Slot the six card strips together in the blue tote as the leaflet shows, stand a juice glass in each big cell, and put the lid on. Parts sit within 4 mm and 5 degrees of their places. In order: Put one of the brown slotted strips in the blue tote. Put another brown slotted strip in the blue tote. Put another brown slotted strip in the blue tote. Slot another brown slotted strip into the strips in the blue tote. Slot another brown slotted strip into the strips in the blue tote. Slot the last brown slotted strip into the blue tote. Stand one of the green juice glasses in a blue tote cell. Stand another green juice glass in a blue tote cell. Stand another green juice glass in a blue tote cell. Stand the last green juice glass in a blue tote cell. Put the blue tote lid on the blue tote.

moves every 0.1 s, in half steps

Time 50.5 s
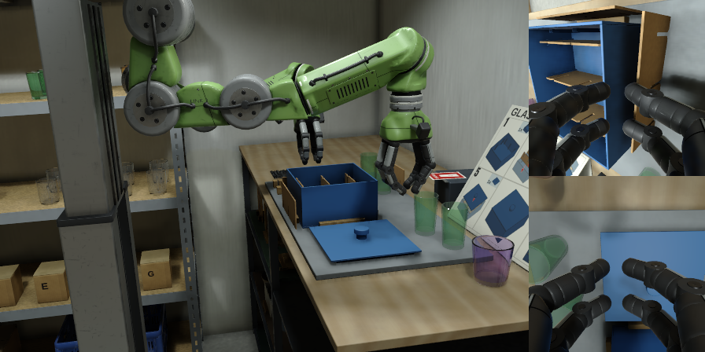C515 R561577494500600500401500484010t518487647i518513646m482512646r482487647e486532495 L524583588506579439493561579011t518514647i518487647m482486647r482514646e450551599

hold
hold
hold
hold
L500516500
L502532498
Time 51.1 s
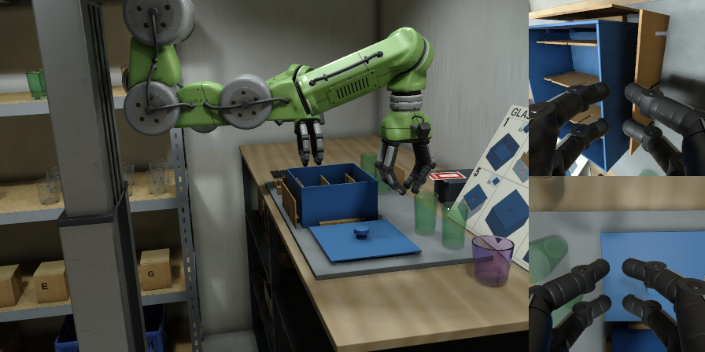C515 R561577494500600500401500484010t518487647i518513646m482512646r482487647e486532495 L524585588506579439493561579011t518514647i518487647m482486647r482514646e450552599

L502538498
L500536498
L498534500
L496530501
L495516505
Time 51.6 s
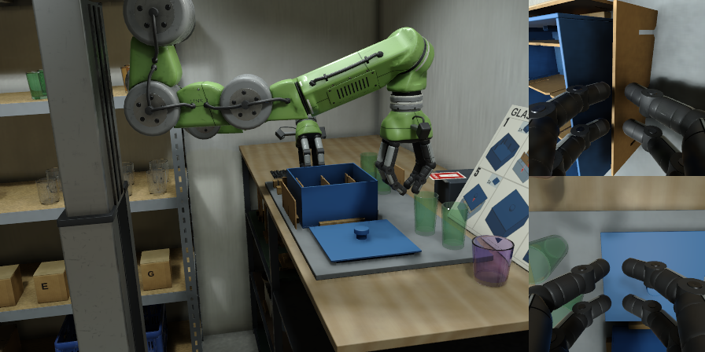C515 R561577494500600500401500484010t518487647i518513646m482512646r482487647e486532495 L525594587506579439493561579011t518514647i518487647m482486647r482514646e450556599

L496504512
L496500512
L497498506502500500500
L497500504514500502500
L497502504526500504500
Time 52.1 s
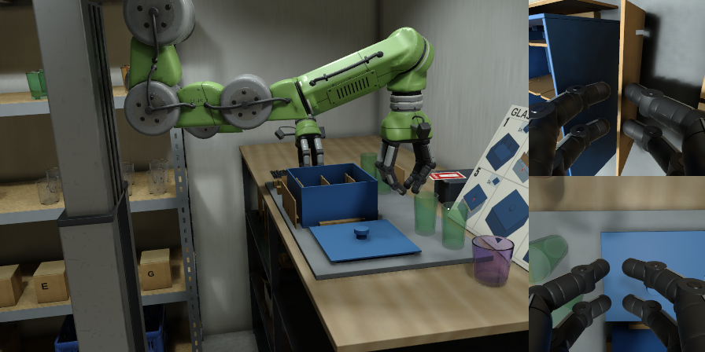C515 R561577494500600500401500484010t518487647i518513646m482512646r482487647e486532495 L525595590505583444492556583011t518514647i518487647m482486647r482514646e450555599

L497502504530500502500
L498502502530500502500
L498504498532500503500
L499504496530500502500t500497500i500503500m500503500r500498500
L498504498518500503500t500495500i500505500m500505500r500495500
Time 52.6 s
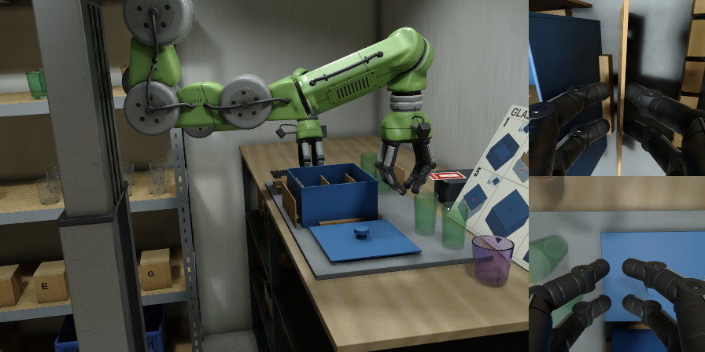C515 R561577494500600500401500484010t518487647i518513646m482512646r482487647e486532495 L524597590503595469491532594009t518512647i518488647m482487647r482513646e448554596

Lt500495500
Lt500495500i500505500m500505500r500495500
Lt500495500i500505500m500505500r500495500
Lt500498500i500502500m500505500r500495500
Lt500497498i500506497m500505497r500496498
Lt500491495i500514493m500513493r500488494
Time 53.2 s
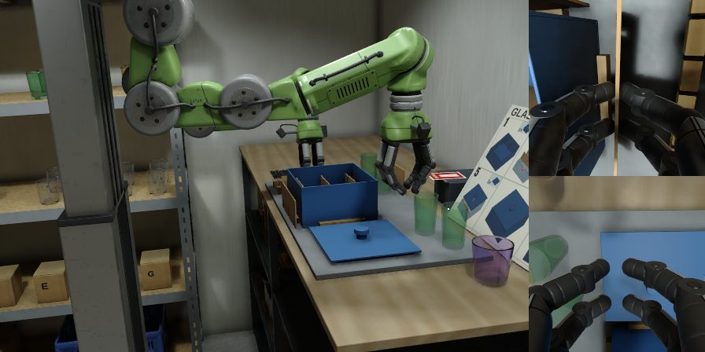C515 R561577494500600500401500484010t518487647i518513646m482512646r482487647e486532495 L524597591503595469491531595000t518508647i518492647m482492647r482508647e449554596

Lt500485492i500522488m500521488r500480488
L498500498t500484492i500522488m500522488r500478488
hold
hold
hold
L498476500i500522488
